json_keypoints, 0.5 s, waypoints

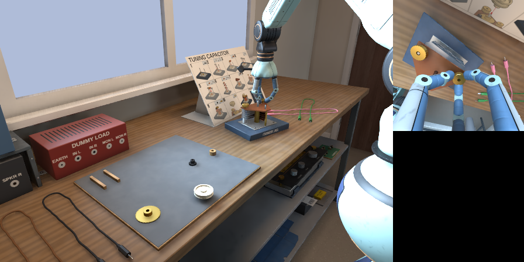R 475 -269 910, 0 0 -100, -12 -99 0, 19, tips 0 -18 146, 16 10 146, -14 8 145. Base. Camera -57 641 1234, 64 -65 -40, -72 -69 -3
{"arm": {"points": [475.1, -268.4, 1029.9, 476.8, -249.1, 909.9, 472.2, -288.2, 909.9], "thumb": [0.0, -17.5, 146.0], "index": [16.0, 10.2, 145.8], "middle": [-14.2, 8.4, 145.3]}, "base": [0.0, 0.0, 0.000]}

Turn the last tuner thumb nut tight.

{"arm": {"points": [476.4, -267.2, 1029.9, 487.7, -263.5, 909.9, 464.2, -271.0, 909.9], "thumb": [0.0, 0.5, 136.8], "index": [-5.2, -4.0, 132.4], "middle": [5.6, -3.7, 133.1]}, "base": [0.1, -0.1, 0.000]}
